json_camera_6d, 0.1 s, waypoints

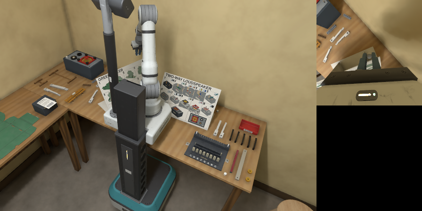R -154 -397 1741, -18 50 85, 91 -25 33, 14. Base. Camera 2012, 5 -73 -68
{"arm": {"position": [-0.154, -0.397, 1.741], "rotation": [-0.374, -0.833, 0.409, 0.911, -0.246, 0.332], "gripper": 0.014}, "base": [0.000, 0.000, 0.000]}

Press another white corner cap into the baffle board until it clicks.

{"arm": {"position": [-0.204, -0.412, 1.768], "rotation": [-0.382, -0.833, 0.399, 0.905, -0.251, 0.343], "gripper": 0.000}, "base": [0.000, 0.000, 0.001]}
